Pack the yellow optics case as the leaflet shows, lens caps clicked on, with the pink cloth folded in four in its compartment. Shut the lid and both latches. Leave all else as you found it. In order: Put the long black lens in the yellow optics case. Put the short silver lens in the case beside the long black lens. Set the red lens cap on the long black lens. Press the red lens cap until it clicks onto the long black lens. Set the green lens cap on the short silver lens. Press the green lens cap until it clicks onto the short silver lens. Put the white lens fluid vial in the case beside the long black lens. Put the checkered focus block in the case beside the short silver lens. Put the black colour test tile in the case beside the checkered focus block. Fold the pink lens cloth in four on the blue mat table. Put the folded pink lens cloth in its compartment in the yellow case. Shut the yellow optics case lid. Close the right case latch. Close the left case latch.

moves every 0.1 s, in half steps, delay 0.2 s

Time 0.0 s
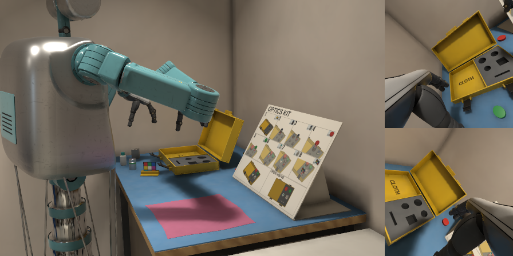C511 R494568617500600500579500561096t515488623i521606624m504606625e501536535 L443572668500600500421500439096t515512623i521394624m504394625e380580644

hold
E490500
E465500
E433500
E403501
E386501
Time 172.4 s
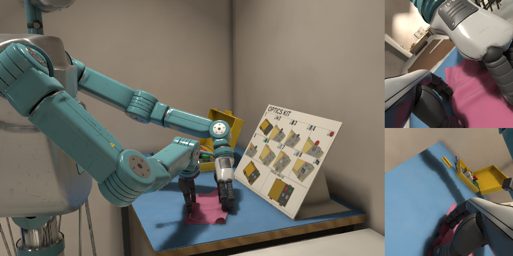C511 R491614544509600501503499600049t514512624i521579626m504574626e461564453 L517615544500600499486501599048t515487624i521424626m505425625e453546589

Ri500493500m500494500 Li500507499m500505500
R501510496t501501500m500494499 Li500508499m500505500
Ri500493499m500494499 Li500507499m500505500
Ri500492499m500494499 Li500505500m500505500
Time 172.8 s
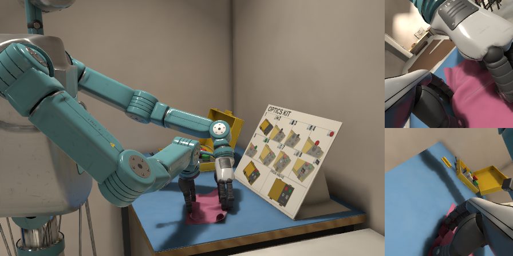C511 R492614544509600502503498600045t515511624i521576626m504567626e461564453 L517615543500600499486501599042t516488624i522431626m505431625e453546589

Ri500492499m500495500 Li500504500m500505500
Ri500495500m500496500 Li500504500m500505500
Ri500495500m500496500 Li500505500m499505500
Ri500495500m500495500 Li500505500m499505500
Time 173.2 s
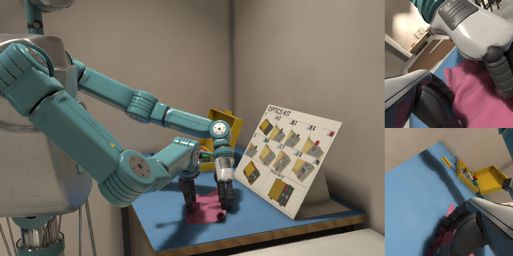C511 R492614544509600501503498600038t515511624i521568625m504561625e461564453 L517615543500600499486501599036t516488624i522437625m505437625e453546589

Ri500494500m500495500 Li500505500m500505500
Ri500493500m500495500 Li499506500m500506500
Ri500492499m500494500 Li499507500m500506500
Ri500491499m500494500 Li500507499m500506499
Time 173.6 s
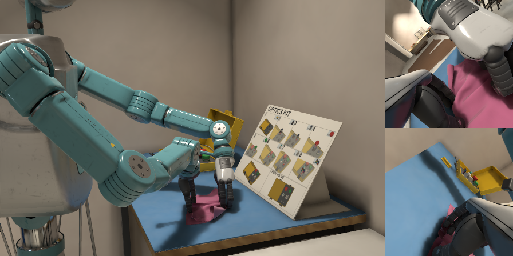C511 R492614544509600502503498600035t515511624i521566626m504556626e461564453 L517615543500600498486502599031t516488624i522441626m504443626e453546589

Ri500490499m500494500 Li500503499m500506500
Rm500494499 Lm500506500
Ri500490499 Lt500490499i499506498m500501499
Ri500489498 Lt501480498i499513496m501503497
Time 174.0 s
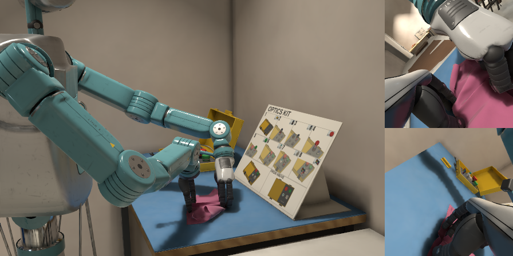C511 R492614544509600503503497600029t515511624i521562627m504550626e461564453 L517615543500600498486502599025t516488624i521445626m504450626e453546589

Ri500488498 Lt501470494i498519493m501505496
Ri500488497 Lt502469493i498517493m501507496
Rt500511500i500491497m500498500 Lt502477494i498512495m500507497
Rt501521498i499486495m501495498 Lt502480494m500509497
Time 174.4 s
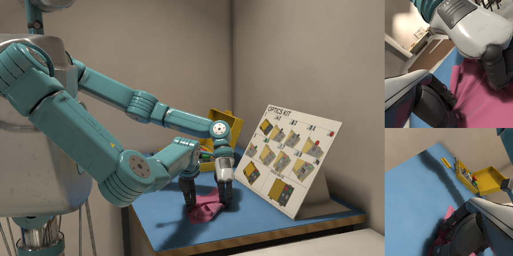C511 R492614545509600503503497600025t515512624i521557627m504547625e461564453 L517615544500600499486501599001t516472623i522458622m505453623e453546589

Rt502530494i498484493m501492496 Lt502478493i498511494
Rt503531492i498485493m501492495 Lt502476493
Rt502524493i498489494
Rm500498498 L499508502t502476492
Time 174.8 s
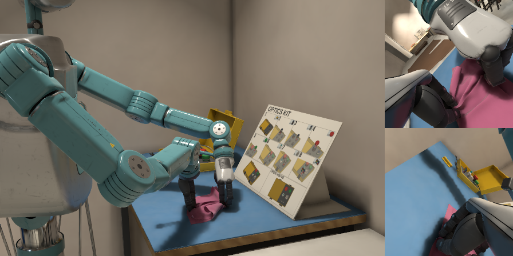C511 R492615543509600501503499600000t515528623i520541622m505541623e461564453 L517615543500600498487502599000t516472623i520459622m504456624e453546589

Rt502522493 Lt502476492
hold
Rt503522493
R500504500t502520494i498491495m500499500 L499506502t502478493i499511494m501506496
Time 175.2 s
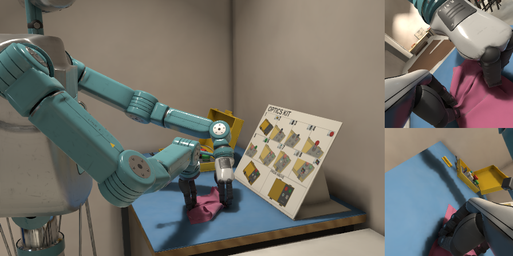C511 R492615543509600501503499600000t515530623i521541622m504540621e461564453 L517615544500600498487502599000t516471623i520457623m504456624e453546589

R500498500t502518494 L499498502t502480494i499510495m501505497
R500492500t502516495i498491495 L499492502t501481494i499510495
R499486497t503511497i498492496m501500500 L500486500t501483495i499510495
R498486499t503510497 L500484500m500504498
R500492500t503510497i498493496 Li499509495
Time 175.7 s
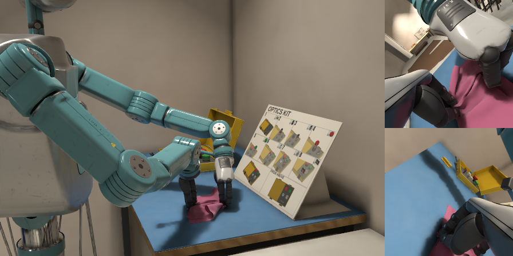C511 R492614544509600501503499600000t514536622i521541622m504541622e462564453 L517614544500600498487502599000t516469623i520457623m505456624e453546590

Rm500498499 L500498500
Rt503510497i498493497 Lt501484495
R500500500t503509497i498497498m499502499 Li499510495
hold
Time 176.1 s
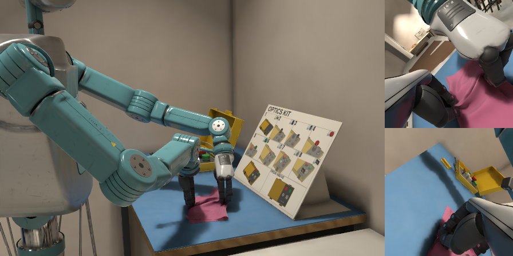C511 R492612543509600501503498600000t514536622i522542622m505543623e462563453 L517612544500600498487502599000t516469623i520456623m504456624e453545592

Ri500495497 L500498500
R496494499t503502499i500502500m500507501 L498490499
R493488500t502491501i501518503m500514502 L498482499
R490484501t501483503i502529504m499525504 L498476496
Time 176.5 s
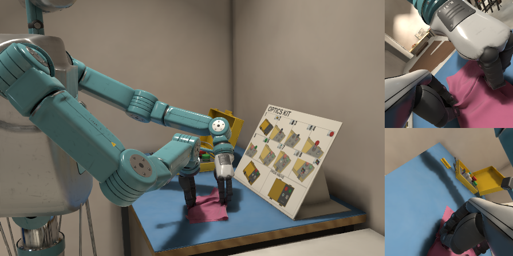C511 R492612543509600501503499600000t514537622i521544623m504545622e462563453 L517612544500600498487502599000t516469623i520455623m504456624e453545592

R487480501t501483503i501521502m500518502 L498474496
R487482501i500515500m500515501 L498476496
R492486502t500496500i499505498 L498478496
R494492501t500499500i499503499 L499486497
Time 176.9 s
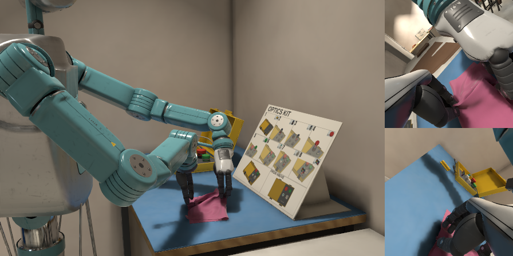C511 R490609543509600501503498600022t515527623i522565627m504563626e462563452 L517608543500600498487502599000t516469623i520455623m504456624e453544594

hold
L500500500
hold
Rt500502500i500498500m500498500
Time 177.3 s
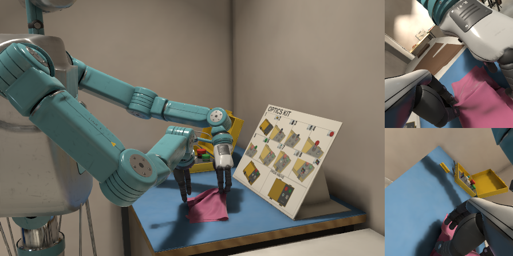C511 R488606544509600501503498600038t515520624i521573625m504573626e462563452 L516604542500600498487502599000t516469623i520455623m504456624e453543596

R504502501500504500500t500506499m500498499
R510506499500510500500t500502500m500498500
R516510501500518500500
R518516502500520500500
R512528503500514500500
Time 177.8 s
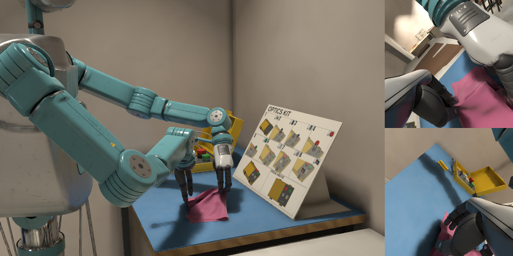C511 R490607544509600501508499600033t515523624i521571625m504571625e462563452 L516604542500600498487502599000t516469623i520455623m504456624e453543596

R506536502
R503534499
R501524498
hold
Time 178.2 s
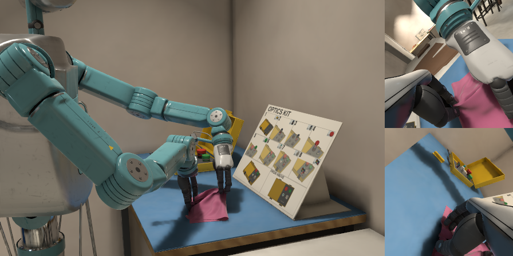C511 R492613544508600500517499599034t515522624i521571625m504571626e460565453 L516604542500600498487502599000t516469623i520455623m504456624e453543596

hold
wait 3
R500510500t501502500i500498500m500496499
Rt500504500i500496500m500494499
Ri500496500
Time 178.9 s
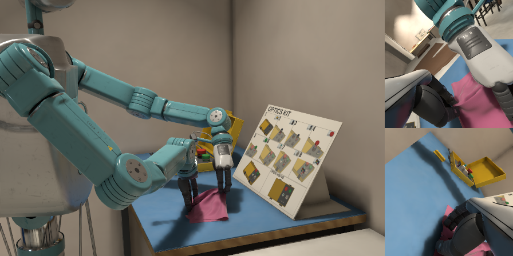C511 R492614544509600500516499599034t515522624i521571625m504571626e459566454 L516604542500600498487502599000t516469623i520455623m504456624e453543596

Rt500505500i500496500m500496500
Rt500506500i500495500m500496501
R499510497500500500500i500495500m500496501
Rt501507500i500495500m500495500
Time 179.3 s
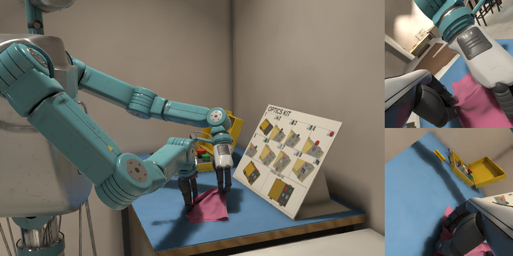C511 R492614544509600500516499599029t515522625i521568625m504565625e459566454 L516604542500600498487502599000t516469623i520455623m504456624e453543596

Rt501508500i500494500m500494500
Rt501509499i500493499m500494499
Rt501510499i500493500m500494500
Rt500505499i500494500m500495500
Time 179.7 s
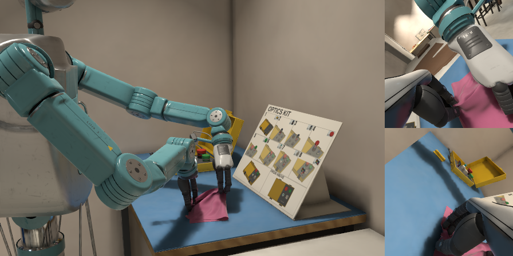C511 R492614544509600499517499599022t515523626i521562626m504559626e459566454 L516604542500600498487502599000t516469623i520455623m504456624e453543596

Ri500495500m500495500
R500512500i500493500m500494500
Ri500493500m500494500
Rt501506499i500496499m500497500
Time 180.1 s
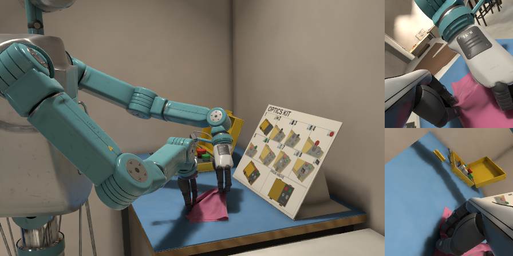C511 R492614544509600500517499599016t515524625i521557626m504553626e459566454 L516604542500600498487502599000t516469623i520455623m504456624e453543596

Rt501514497i500492497m500496498
Rt502523493i499486494m501494496
Rt503528490i498481491m501492495
Ri498483492
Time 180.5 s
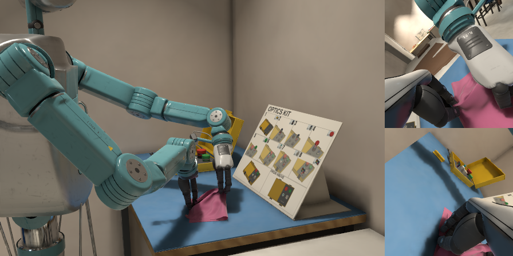C511 R492614545509600501516498599002t515533624i521552626m504548625e459566454 L516604543500600498487502599000t516469623i520455623m504456624e453543596

Rm501492496
Ri497483492
Rt502521492m500491496
Rt502521491
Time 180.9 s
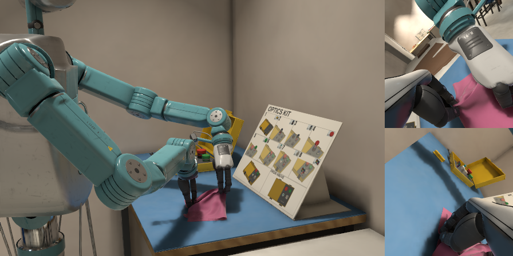C511 R492614545509600501516498599000t516538623i521550625m506547625e459566454 L516604542500600498487502599000t516469623i520455623m504456624e453543596

Ri497483492
Rt502522491i497483492
hold
R499506494t502521492 L500504500
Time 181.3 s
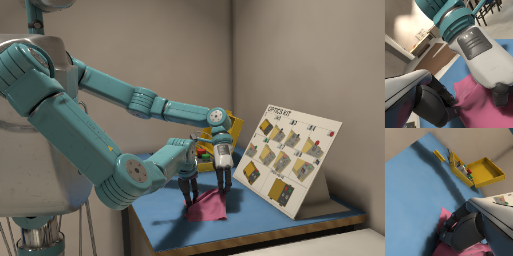C511 R492615545509600501517498599000t516539623i522548625m503545624e459566454 L516604543500600498487502599000t516469623i520455623m504456624e453543596

R502498494t502520492i498484493m502494497 L501514498t501484495
R503490495t502519493 L502522497
R504480498t502518493i498485493m502494497 L501524496
R503480499 L499522497
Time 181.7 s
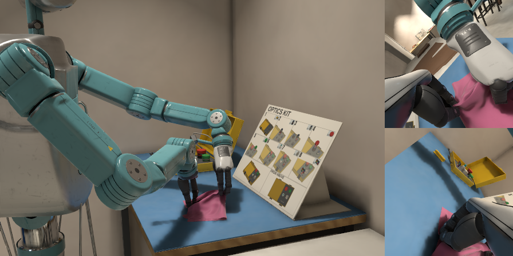C511 R492614544509600500517499599000t515539623i521547625m503545625e459566454 L516606542500600498487502599000t516468623i520455623m504456624e453544595

R502488501 L498514499
R500496500m500494496
Ri497487494
hold
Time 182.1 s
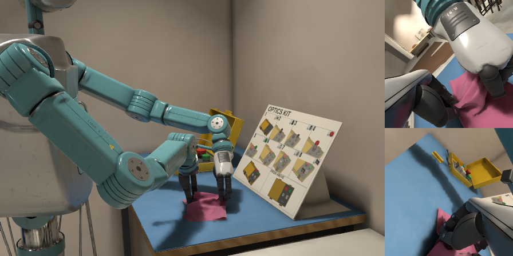C511 R493611544509600500517499599000t516539624i522547625m505546625e460565453 L516610542500600498487502599000t516468623i520455623m504456624e453545593

hold
hold
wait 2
R500490500 L501492498
R501480503 L501484498
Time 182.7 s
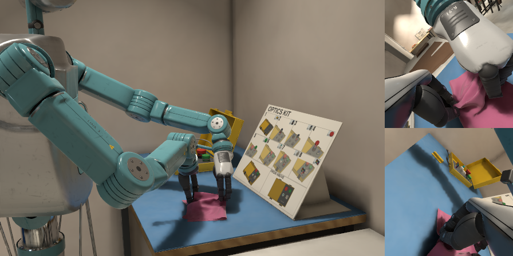C511 R492611544509600500516499599000t515539624i521547624m503545625e460565453 L516610542500600498487502599000t516468623i520455623m504456624e453545593

R501474503 L499478497
R501472503 L498476499
R500474500 L498476499
R500476500 L500480500
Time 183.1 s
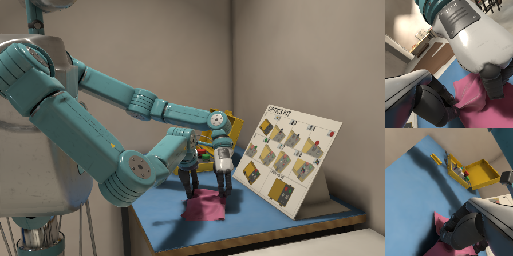C511 R492607544509600500516499599000t515539624i521547624m503545625e461564453 L516606541500600498487502599000t516468623i520455623m504456624e453544594

R500486500
hold
L500500500
hold
